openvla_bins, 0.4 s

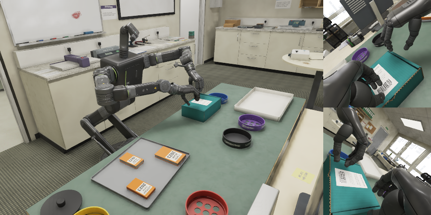R 184 -46 1291, 50 71 50, 81 -58 1, 36, tips 11 13 125, 21 64 126, 4 64 125, -12 65 121, -28 66 109. L 210 -102 1415, -1 96 29, -59 -24 77, 14, tips 15 -32 124, 21 -61 125, 4 -62 126, -13 -62 122, -27 -64 110. Base. Camera 654, -3 -90 -43

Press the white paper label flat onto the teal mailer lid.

78 106 96 133 172 130 125 130 127 127 128 140 128 128 140 128 128 139 128 128 139 128 173 86 160 90 177 119 72 128 132 128 128 124 128 128 125 128 128 124 128 128 125 128 128 128 128
